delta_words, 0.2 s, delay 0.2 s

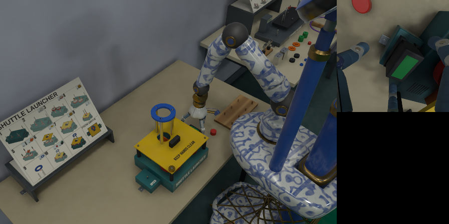R 139 1195 1109, -3 100 -6, -66 -6 -75, 114, tips 0 -53 147, 62 36 147, -61 35 147. Base. Camera 2022, 0 70 71, 100 0 0

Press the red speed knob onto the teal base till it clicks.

R up 2 close 7t500499500i494496500m506497500
